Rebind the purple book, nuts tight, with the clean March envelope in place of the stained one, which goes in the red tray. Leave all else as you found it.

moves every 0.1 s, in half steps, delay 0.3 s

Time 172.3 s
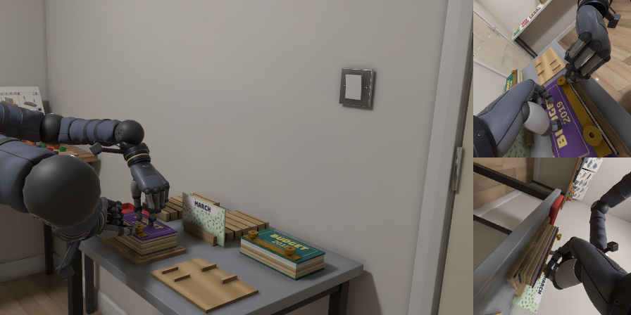C512 R445602517574534558438500579005t517533623i516561625m506543572r490540564l479540558e448547403 L450603538500600500435500576023t518479625i516427625m506456574r490460566l479461560e371561603

R501500507498528501500 Lt499501500
Lt498501500
hold
Lt497501500
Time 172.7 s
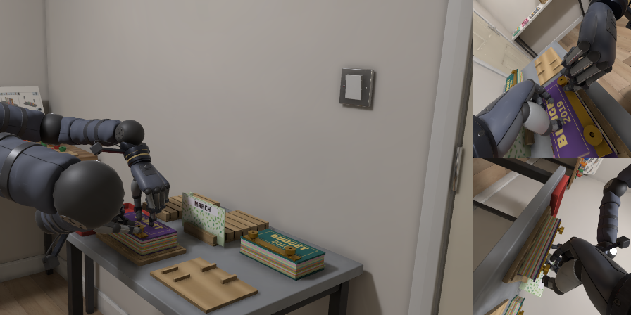C512 R445601519585535540458500591021t515522624i515572626m506543574r490540566l478539560e452551414 L450603538500600500435500576022t518479625i515427625m506456574r490460566l479461560e371561603

Rt500501501i500498500 Lt497500500
R502502506500510500500t501505500i501494499 Lt497500500
R505504509500522500500t500501500i500499500 Lt496500500
R506504511499532498500
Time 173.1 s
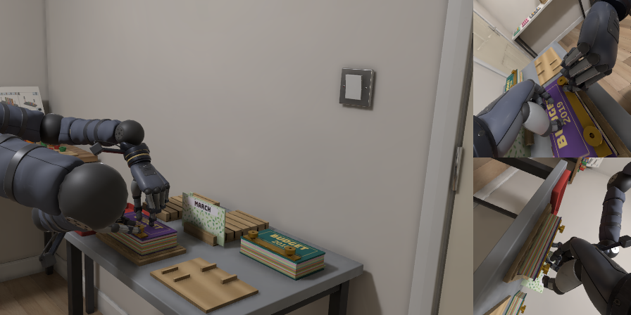C512 R445601519586534537461500592021t515522624i515572626m506543574r490540566l478539560e453552416 L450603538500600500435500576023t517480624i514428625m506457574r490460566l479461560e371561603

R508506509499538498500t500499500 Lt496499500i501499501
R508506509500538500500
R508504509500534500500t500501500i500498500 Lt495499500
R505502506500522500500t500505500i500494500
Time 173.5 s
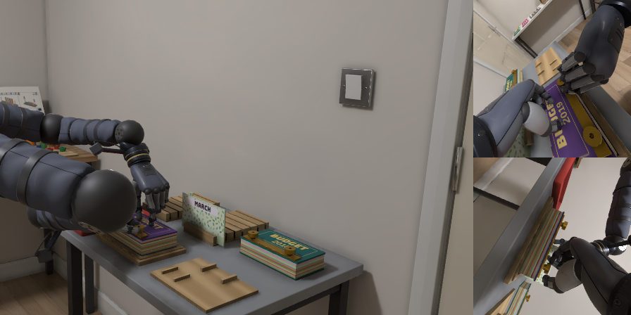C512 R446602519592534521478500597019t515523624i515570626m506543574r490540566l478539560e455557424 L449603538500600500434500576023t517480624i514428625m506457574r490460566l479461560e371561603

R503502503
Rt500505500i500494500
Rt500499500i500494500
Rt500503499i500495499 Li500498500
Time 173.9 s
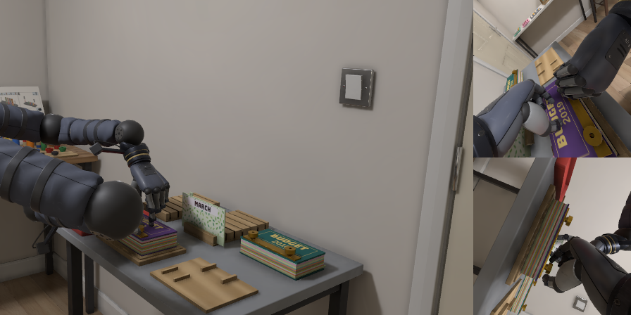C512 R447602520594534502498500600015t515526624i515567626m506543574r490540566l478539560e455564437 L450603538501600500434501575022t514479624i515428626m506457574r490460566l479461560e370561603

Rt503528490i505472488m500500498r500500498l501500498 Lt498499500
Rt507548474i511455471m500500497r500500497
Rt509556461i513449458m500500497l501500497
Rm500500497r500500497
Rt510555462i513448459m500500497r500500497l501500497 Lt499500500
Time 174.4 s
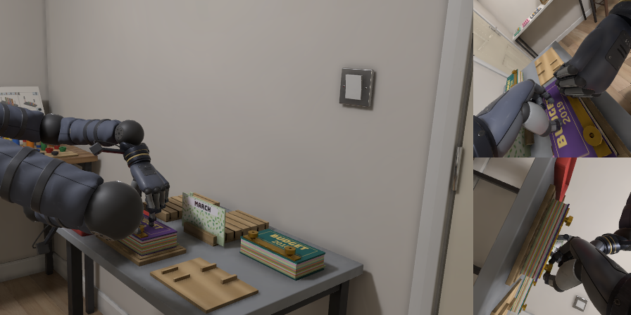C512 R447602520594534502497500600009t515529624i515562625m506544572r490540564l479539558e455565437 L450603538501600500434500575022t514479624i515427626m506456574r490460566l479461560e370561603

Rt510550465i514445458m500500497 Li500498500
Rt509546468m500500497r500500497l500501498 Lt499498500
Ri515444457m500500497l500500498
R489500509500494500500 Li500497500
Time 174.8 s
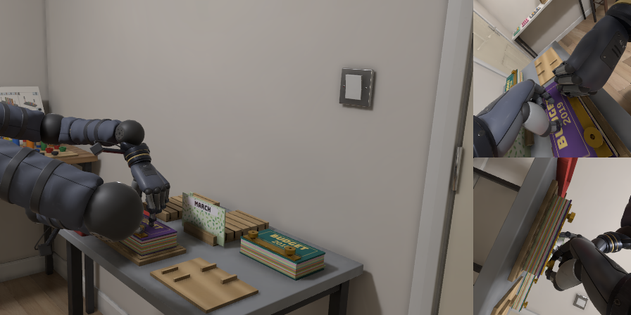C512 R449603519594534501499500600003t515537622i515566624m507544569r490540561l479539555e455564436 L450603538500600500435500576023t514481624i515429625m506456574r490460566l479461560e371561603

R489500509500488500500t509546467i514444457m500500497r500501498l500501498 L498514504t500497500
R488500507501482502500 L497514503
R488500505500476503500
R488500505498472501500m500501498r500501499l500501499e501472463
